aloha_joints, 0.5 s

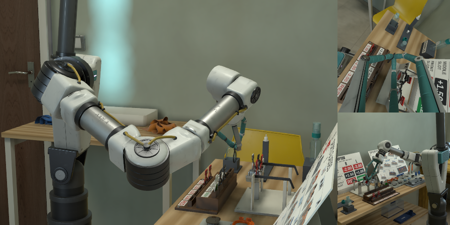R joints 65 36 -51 105 -94 76 -113, 527 64 951, 10 65 -75, 99 -16 -1, 0, tips 0 -8 198, 5 3 199, -4 3 199. Torso joints 280. Camera 579 -1544 1348, -16 97 -18, 99 16 0
[1.141, 0.625, -0.890, 1.826, -1.638, 1.334, -1.970, 0.00, 0.000, -0.008, 0.198, 0.005, 0.003, 0.199, -0.004, 0.003, 0.199, 0.280]

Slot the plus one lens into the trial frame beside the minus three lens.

[1.115, 0.820, -0.786, 1.791, -1.547, 1.341, -2.233, 0.02, 0.000, 0.002, 0.194, -0.009, -0.005, 0.192, 0.010, -0.006, 0.192, 0.280]
